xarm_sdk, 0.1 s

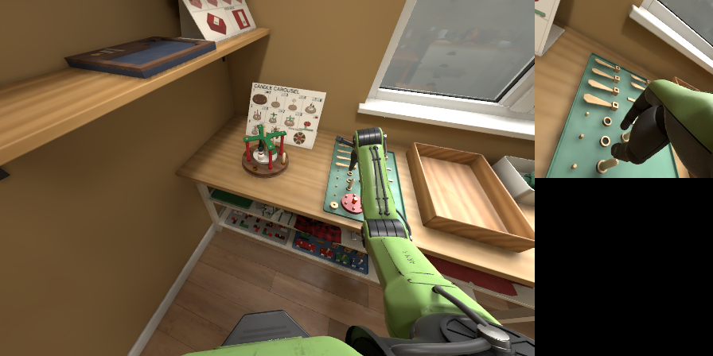R 638 -418 131, 1 0 -100, 72 -69 1, 13, tips 15 27 125, 15 66 125, 6 44 74, -10 40 66. Base. Camera 125 -9 643, 68 -6 -73, -9 -100 0
arm.set_servo_cartesian([637.7, -417.6, 130.7, 179.7, -0.2, 46.3])
arm.set_gripper_position(113)
arm.move_thumb(14.7, 27.2, 124.7)
arm.move_index(14.8, 66.1, 125.2)
arm.move_middle(6.4, 43.8, 74.3)
arm.move_ring(-9.8, 40.1, 65.7)
base.move(0.0, 0.0, 0.0)

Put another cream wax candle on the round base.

arm.set_servo_cartesian([637.6, -417.3, 131.2, 179.6, -0.3, 46.3])
arm.set_gripper_position(112)
arm.move_thumb(14.6, 27.3, 124.7)
arm.move_index(14.6, 65.9, 125.1)
arm.move_middle(6.4, 43.9, 74.5)
arm.move_ring(-9.8, 39.9, 65.4)
base.move(-17.9, 0.2, -1.4)
